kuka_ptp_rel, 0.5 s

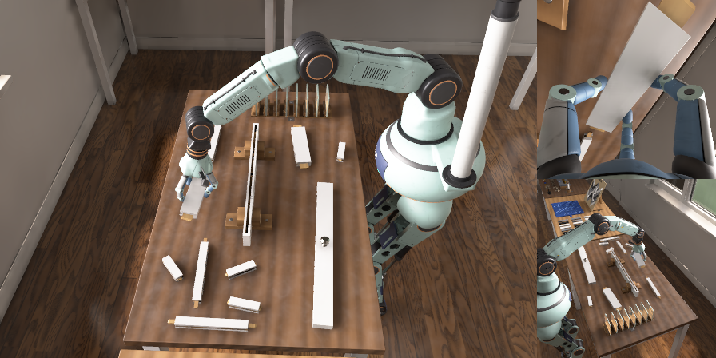R joints -14 60 58 1 46 19, 674 176 65, 17 8 -98, 98 -12 16, 65, tips 0 -38 147, 36 22 147, -35 22 147. Torso joints 303. Base. Camera 421 1102 1097, 2 -69 -72, -100 -3 0

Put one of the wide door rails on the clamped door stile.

PTP_REL {A1 -7.24, A2 -14.02, A3 33.50, A4 8.85, A5 -50.25, A6 14.05}
GRIP(49.9)
